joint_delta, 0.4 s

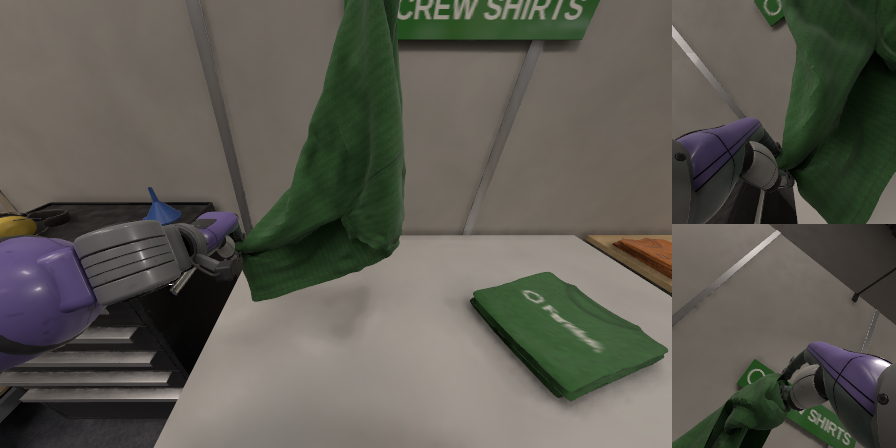R joints 137 21 -48 82 33 -86 39, 565 -100 1599, 81 0 -59, 59 1 81, 0, tips 17 55 120, 22 71 126, 5 38 120, -12 53 122. L joints 84 64 -63 136 26 -76 71, 506 195 1104, 43 0 -90, -90 0 -43, 0, tips 15 -38 125, 22 -50 126, 4 -49 126, -12 -47 122. Torso joints 478. Base. Head 0 32. Camera 152 0 1389, 85 0 -53, 0 -100 0

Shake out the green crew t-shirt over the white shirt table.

R516464489469460532512500t501520488i499481494m500500500r500501500 L456488451512410503548500t505462480i497522489m501512493 B500500500 E500500
